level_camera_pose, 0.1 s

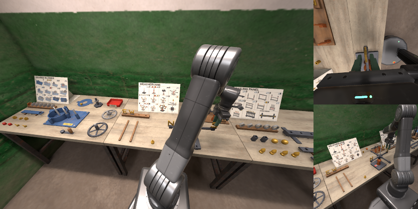R 397 525 484, -2 100 0, -7 0 -100, 24. Base. Head 7 38. Camera 736, 0 61 79, 100 0 0
R599631371498600500493500400024 B500500500 E500500

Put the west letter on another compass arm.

R596626375498600500484500401034 E499500
